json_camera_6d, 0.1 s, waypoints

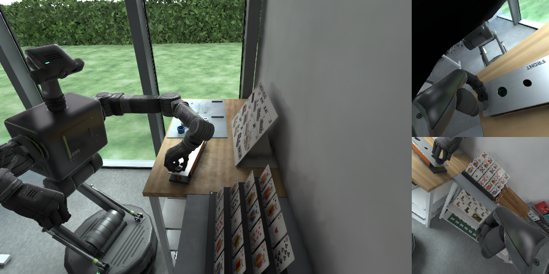R -387 223 566, 2 83 55, 100 -2 -1, 0, tips 21 44 80, 17 48 125, 6 43 74, -10 40 66, -22 39 59. L -114 128 866, 3 83 55, 100 0 -5, 22, tips 16 -26 125, 24 -63 125, 6 -64 125, -10 -43 56, -22 -41 51. Base. Camera 654, -3 -83 -55
{"right": {"position": [-0.387, 0.223, 0.566], "rotation": [0.001, -0.554, 0.832, 1.000, -0.019, -0.014], "gripper": 0.000, "thumb": [0.021, 0.044, 0.080], "index": [0.017, 0.048, 0.125], "middle": [0.006, 0.043, 0.074], "ring": [-0.010, 0.040, 0.066], "little": [-0.022, 0.039, 0.059]}, "left": {"position": [-0.114, 0.128, 0.866], "rotation": [0.046, -0.551, 0.833, 0.999, 0.001, -0.054], "gripper": 0.022, "thumb": [0.016, -0.026, 0.125], "index": [0.024, -0.063, 0.125], "middle": [0.006, -0.064, 0.125], "ring": [-0.010, -0.043, 0.056], "little": [-0.022, -0.041, 0.051]}, "base": [0.000, 0.000, 0.000]}

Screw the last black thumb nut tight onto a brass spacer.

{"right": {"position": [-0.387, 0.224, 0.566], "rotation": [-0.009, -0.552, 0.834, 0.999, -0.031, -0.009], "gripper": 0.000, "thumb": [0.022, 0.045, 0.081], "index": [0.017, 0.048, 0.125], "middle": [0.006, 0.043, 0.075], "ring": [-0.010, 0.040, 0.066], "little": [-0.022, 0.039, 0.059]}, "left": {"position": [-0.113, 0.129, 0.867], "rotation": [-0.348, -0.509, 0.788, 0.937, -0.214, 0.276], "gripper": 0.027, "thumb": [0.015, -0.024, 0.125], "index": [0.024, -0.066, 0.125], "middle": [0.006, -0.067, 0.125], "ring": [-0.010, -0.041, 0.056], "little": [-0.021, -0.041, 0.052]}, "base": [0.000, 0.000, 0.000]}
